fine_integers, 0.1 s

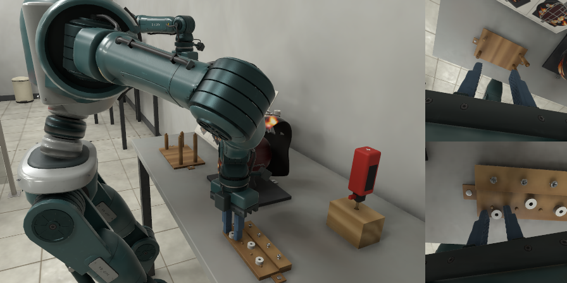R 319 -265 24, 2 -1 -100, 39 -92 1, 25. L 345 300 271, 1 0 -100, 30 -95 0, 46. Base. Camera 66 -847 489, 30 89 -35, 95 -32 2
31904,-26459,2425,30704,6203,238,2496,34504,29985,27111,31026,4786,124,4635,0,0,0

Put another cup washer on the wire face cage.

31901,-26468,2448,30677,6337,239,0,34506,29986,27116,31026,4787,125,4635,5,5,1
